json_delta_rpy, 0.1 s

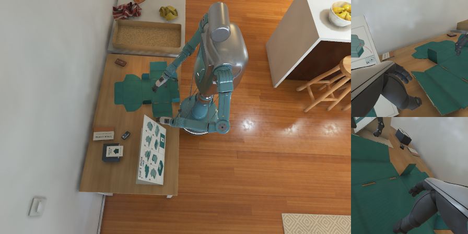R 423 12 46, 0 0 -100, 93 36 0, 86, tips 15 -4 124, 21 97 126, 4 98 125. L 419 298 69, -1 -44 -90, -100 8 -3, 52, tips 15 -14 124, 21 -80 125, 4 -81 125. Base. Camera 499 929 1544, -10 -40 -91, -99 12 6

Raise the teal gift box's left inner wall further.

{"right": {"position": {"x": 0.0, "y": -0.2, "z": -4.6}}, "left": {"position": {"x": -0.2, "y": -0.9, "z": -6.0}, "rotation": {"roll": -0.1, "pitch": 0.1, "yaw": 0.0}, "grip": 0.56}}
